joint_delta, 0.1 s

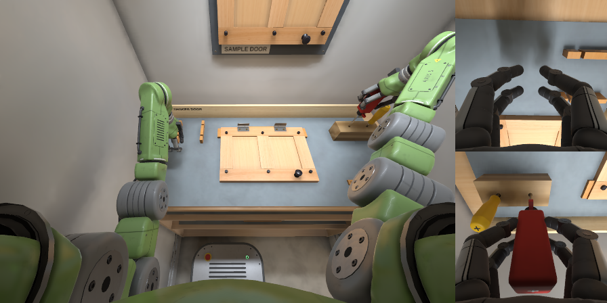R joints 38 75 -1 39 149 122 12, 655 -585 224, 30 1 -95, -2 100 0, 35, tips 18 -25 146, 18 26 146, -18 26 146, -18 -25 146. L joints 3 -6 83 35 121 147 -62, 535 218 103, 0 0 -100, 100 0 0, 22, tips 19 19 146, 18 -19 147, -18 -20 147, -18 20 146. Torso joints 704. Base. Head 0 56. Camera 106 -3 689, 56 0 -83, 0 -100 0

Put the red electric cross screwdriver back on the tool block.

R500485491505516473512485t500534484i500455477m500455476r501543476 L499502499499500500501501t500500500i500500501m500500500r500500500 B500500500
